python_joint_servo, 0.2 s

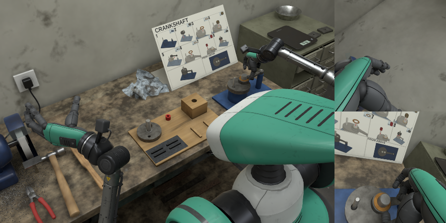R joints 73 91 -54 102 70 -67 53, 521 -504 132, 13 13 -98, 81 -58 3, 34, tips 15 13 109, 15 80 111, 6 43 75, -9 40 66, -21 39 59. L joints 43 33 3 140 -2 -78 117, 506 304 423, 94 -31 17, -29 -95 -11, 96, tips 15 12 123, 21 -106 124, 4 -106 125, -13 -107 122, -28 -104 102. Torso joints 218. Base. Camera -171 461 938, 60 -46 -66, -63 -77 -3
right.servo_j([1.273, 1.589, -0.941, 1.775, 1.218, -1.161, 0.921])
right.gripper.move(0.034)
right.move_thumb(0.015, 0.013, 0.109)
right.move_index(0.015, 0.080, 0.111)
right.move_middle(0.006, 0.043, 0.075)
right.move_ring(-0.009, 0.040, 0.066)
right.move_little(-0.021, 0.039, 0.059)
left.servo_j([0.749, 0.584, 0.049, 2.445, -0.039, -1.368, 2.038])
left.gripper.move(0.096)
left.move_thumb(0.015, 0.012, 0.123)
left.move_index(0.021, -0.106, 0.124)
left.move_middle(0.004, -0.106, 0.125)
left.move_ring(-0.013, -0.107, 0.122)
left.move_little(-0.028, -0.104, 0.102)
torso.move(0.218)
base.move(0.000, 0.000, 0.000)

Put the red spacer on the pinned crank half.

right.servo_j([1.275, 1.586, -0.937, 1.773, 1.219, -1.168, 0.917])
right.move_ring(-0.010, 0.041, 0.066)
